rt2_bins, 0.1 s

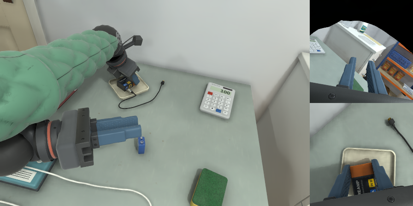R 942 35 28, 44 21 -87, 45 -89 1, 39. L 829 -310 215, 99 -13 2, -13 -94 33, 22. Camera 746 -542 533, 32 62 -72, 92 -38 9

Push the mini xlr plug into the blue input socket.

0 128 128 127 128 128 128 138 128 128 128 128 128 128 205
